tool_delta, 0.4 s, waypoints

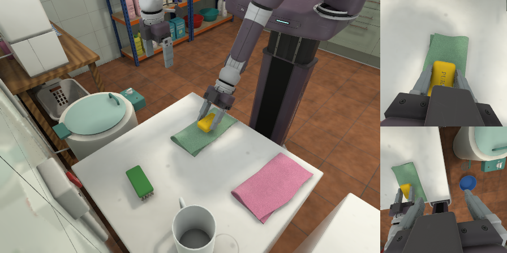R -119 396 710, 0 100 0, -69 0 72, 94. L 41 588 588, -43 80 -42, -68 1 73, 52. Camera 637, -3 72 69, 100 4 0

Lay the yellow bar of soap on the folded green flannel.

R500500500 L499501503499500499494
